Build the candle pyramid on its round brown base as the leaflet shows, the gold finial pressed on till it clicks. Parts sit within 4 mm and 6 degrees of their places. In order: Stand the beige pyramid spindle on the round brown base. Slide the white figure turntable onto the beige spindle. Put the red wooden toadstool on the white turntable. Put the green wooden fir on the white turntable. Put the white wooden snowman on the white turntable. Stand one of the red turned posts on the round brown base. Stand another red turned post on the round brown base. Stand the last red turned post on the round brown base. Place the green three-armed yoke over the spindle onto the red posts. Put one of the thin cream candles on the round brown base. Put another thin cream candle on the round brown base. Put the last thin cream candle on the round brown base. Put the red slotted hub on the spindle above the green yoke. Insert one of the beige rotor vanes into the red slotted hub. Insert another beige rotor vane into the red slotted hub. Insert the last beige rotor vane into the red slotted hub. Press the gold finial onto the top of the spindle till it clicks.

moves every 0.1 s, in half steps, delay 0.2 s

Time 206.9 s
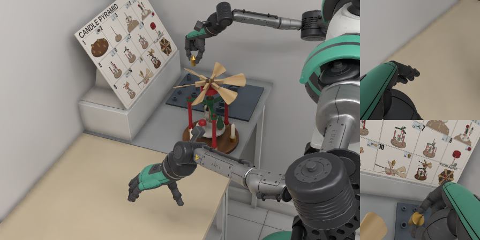C538 R502699596489599489428500570009t515530624i515563625m507545563r490542556l478542551e606674599 L471708443500600500593500465096t515512623i521394624m504394625r487393622l472396602e546631372

R533468392498466498500
R531478398498468498500
R523486419498476498500
R518496441498482500500
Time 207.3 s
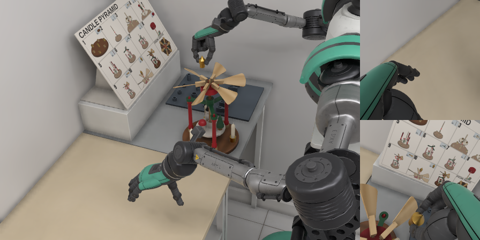C538 R509690571493599486413500549009t515530624i515563625m507545563r490543556l478542551e607675599 L471708443500600500594500465096t515512623i521394624m504394625r487393622l472396602e546631372

R510510467
R505520488500496500500
R500514498
hold
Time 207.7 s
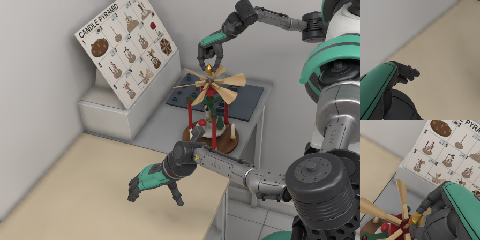C538 R512691562494599485409501541009t515530624i515563625m507545563r490543556l478542551e607677598 L471708443500600500593500465096t515512623i521394624m504394625r487393622l472396602e546631372

hold
R500500500
hold
R500504498
R500508498502500500500
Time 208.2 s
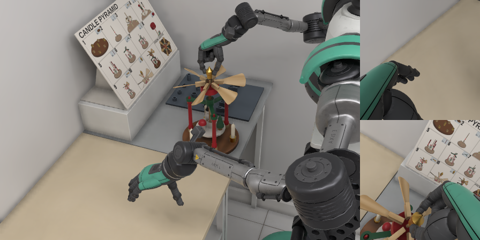C538 R512692562494599485409501541009t515530624i515563625m507545563r490543556l478542551e607677597 L471708443500600500593500465096t515512623i521394624m504394625r487393622l472396602e546631372

R500512500
R500512500
R500510500
R500510500
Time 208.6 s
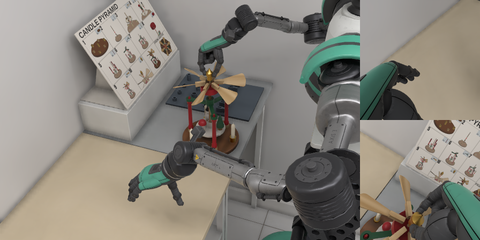C538 R512695562494599486409500541009t515530624i515563625m507545563r490543556l478542551e608677597 L471708443500600500594500465096t515512623i521394624m504394625r487393622l472396602e546631372

R500512500
R500510500
R500508500500500502500
hold
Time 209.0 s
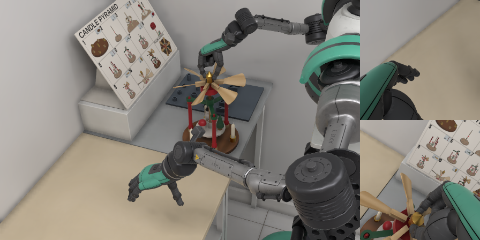C538 R512697562494599486409500541009t515530624i515563625m507545563r490543556l478542551e609678597 L471708443500600500593500465096t515512623i521394624m504394625r487393622l472396602e546631372

R502504500
hold
hold
hold
R500502500t501509498i502491498
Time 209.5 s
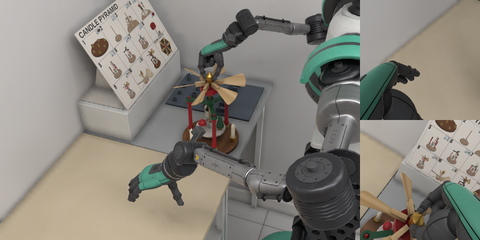C538 R512697562493599486409499541010t515530624i516564626m507545563r490543556l478542551e610678597 L471708443500600500593500465096t515512623i521394624m504394625r487393622l472396602e546631372

Rt500501500i500499500
Rt500499500i500501500
R500502500t500498500i500501500
R500500500t500498500i500502500
R500496500t500498500i500502500
R500486500t500494500i500507500m500499504r500499502l500499502
R500474498m500499506r500498506l500499503
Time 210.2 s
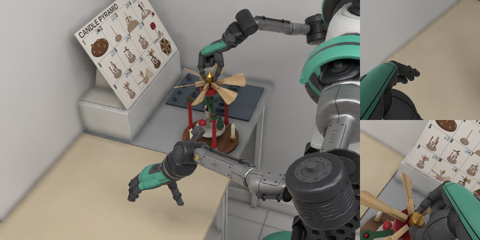C538 R512697562493599486409499541013t515527624i515566626m507545563r490543556l478542551e609678597 L471708443500600500593500465096t515512623i521394624m504394625r487393622l472396602e546631372

R502456498m500500507r500499505l500499503
R506438494m500500506r500499503l501498504
R521436483m500500505r500500502
R536444470r500500502l501499503e484488507
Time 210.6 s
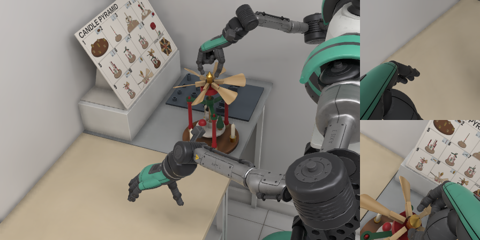C538 R512690562493599486409499541021t515522624i515572626m507544569r490541561l478540554e606676598 L471708443500600500593500465096t515512623i521394624m504394625r487393622l472396602e546631372

R549458461m499500502r500500502l500500502
R553470457500500498500r500500502l500500502
R542480467m500500501r500500502l500500502
R525488480m500500501r500500502
